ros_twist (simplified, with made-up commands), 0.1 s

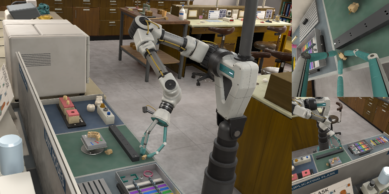R 477 105 23, 54 45 -71, -55 -45 -71, 24, tips 0 -18 199, 16 9 199, -16 9 199. Base. Camera 925 1221 784, -33 -86 -39, -94 33 8

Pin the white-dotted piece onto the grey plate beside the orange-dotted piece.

twist: {linear: {x: 0.000, y: 0.000, z: 0.000}, angular: {x: 0.00, y: 0.00, z: 0.00}}
gripper: {position: 0.024}
thumb: {thumb_x: 0.000, thumb_y: 0.000, thumb_z: 0.000}
index: {index_x: 0.000, index_y: 0.000, index_z: 0.000}
middle: {middle_x: 0.000, middle_y: 0.000, middle_z: 0.000}
cmd_vel: {linear: {x: 0.000, y: 0.000}, angular: {z: 0.00}}
